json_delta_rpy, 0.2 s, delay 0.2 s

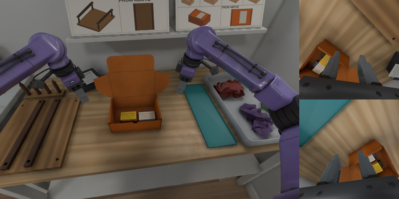R 573 -200 997, 4 13 -99, -89 45 2, 42. L 571 210 998, 5 -11 -99, 86 50 -2, 43. Base. Head -7 46. Camera 130 -10 1398, 69 -8 -72, -12 -99 0

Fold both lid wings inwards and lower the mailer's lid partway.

{"right": {"position": {"x": 13.8, "y": -1.5, "z": 3.1}, "rotation": {"roll": 1.4, "pitch": -0.2, "yaw": 7.8}}, "left": {"position": {"x": 14.8, "y": 0.9, "z": 2.4}, "rotation": {"roll": -1.7, "pitch": 0.2, "yaw": -8.0}}}
